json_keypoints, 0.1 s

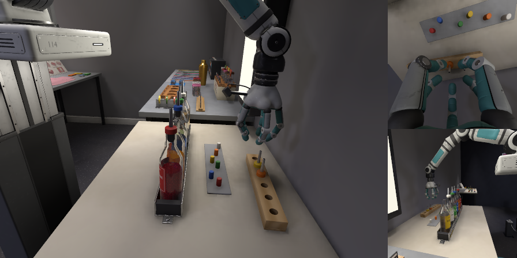R 704 50 157, -1 0 -100, 85 53 -1, 48, tips 0 -32 147, 30 -10 147, 19 26 147, -19 26 146, -30 -10 147. Base. Camera 625 -525 401, -17 91 -39, 98 20 4
{"arm": {"points": [705.5, 49.9, 277.0, 675.6, 31.7, 157.3, 733.2, 67.9, 156.7], "thumb": [0.0, -31.9, 146.7], "index": [30.1, -9.8, 146.8], "middle": [18.7, 26.1, 146.8], "ring": [-18.8, 26.0, 146.3], "little": [-30.2, -10.1, 146.9]}, "base": [0.0, 0.0, 0.000]}

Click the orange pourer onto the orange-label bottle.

{"arm": {"points": [732.9, 40.3, 243.2, 703.2, 23.7, 123.2, 762.5, 57.2, 123.2], "thumb": [0.0, -32.0, 146.7], "index": [30.2, -9.7, 146.7], "middle": [18.5, 26.1, 146.9], "ring": [-18.7, 25.5, 146.7], "little": [-30.0, -9.8, 146.8]}}
